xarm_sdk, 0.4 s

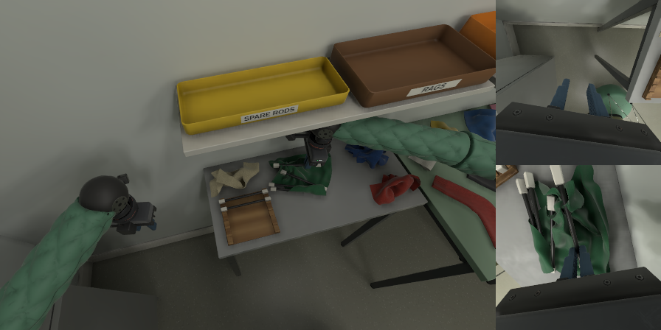R 798 -68 52, 0 6 -100, 98 -17 -1, 7. L 676 470 103, 0 0 -100, -17 -99 0, 34. Base. Camera 417 211 748, 52 -9 -85, -21 -98 -3
right.set_servo_cartesian([798.1, -67.7, 52.1, -179.5, -3.2, 80.0])
right.set_gripper_position(54)
left.set_servo_cartesian([675.7, 469.8, 102.9, 180.0, -0.3, -9.9])
left.set_gripper_position(261)
base.move(0.0, 0.0, 0.0)

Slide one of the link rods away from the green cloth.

right.set_servo_cartesian([798.3, -67.7, 52.0, -179.5, -3.2, 80.0])
right.set_gripper_position(51)
left.set_servo_cartesian([674.1, 431.9, 100.2, 177.5, -1.7, -9.6])
base.move(-0.1, 0.0, 0.0)
